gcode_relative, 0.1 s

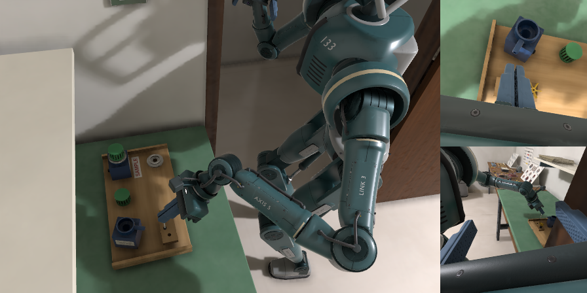R 291 -131 382, -3 100 -7, 93 5 35, 110. L 492 393 118, 67 19 -72, 27 -96 -1, 1. Base. Camera 378 843 918, -1 -65 -76, -100 -4 5

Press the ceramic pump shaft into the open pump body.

T2 G91 G1 X15.5 Y-0.8 Z9.3 A0.0 B0.0 C0.0 S0.0
